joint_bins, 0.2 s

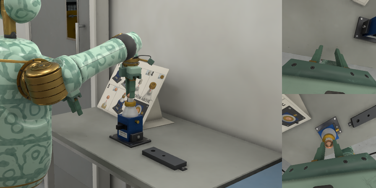R joints 111 -5 -111 51 -96 100 -145, 562 22 200, -1 0 -100, -25 -97 0, 26. L joints 91 58 -98 133 85 -94 108, 426 222 104, 37 0 -93, 1 -100 0, 40. Torso joints 335. Base. Camera -433 -1250 626, 62 75 -25, 77 -63 1

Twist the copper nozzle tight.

124 131 137 131 116 131 216 38 127 128 128 128 127 129 128 93 129 128 128 128
